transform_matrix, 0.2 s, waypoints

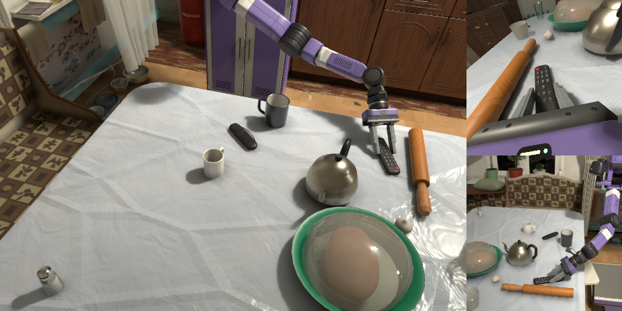R 680 727 19, 77 30 -56, 36 -93 -1, 45. Camera 1710 480 877, -69 -19 -70, -28 96 2
matrix: 0.527 0.361 0.769 0.680 0.198 -0.933 0.301 0.727 0.826 -0.006 -0.563 0.019; gripper: 0.045

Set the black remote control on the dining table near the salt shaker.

matrix: 0.525 0.358 0.772 0.681 0.203 -0.934 0.295 0.724 0.827 0.002 -0.562 0.044; gripper: 0.036
